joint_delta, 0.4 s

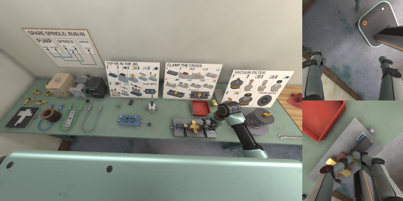R joints -11 37 114 37 -98 149, 361 -369 939, 0 0 -100, -70 -71 0, 0, tips 0 -8 146, 12 8 146, -12 10 146. L joints -58 32 123 18 -62 69, 108 330 832, 0 0 -100, -64 -77 0, 126, tips 0 75 145, 12 -74 147, -12 -74 147. Torso joints 861. Base. Camera 121 2 1609, 54 2 -84, 3 -100 0

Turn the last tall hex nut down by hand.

R500501500500499500507t500496500i500504500m500504500 B500500500
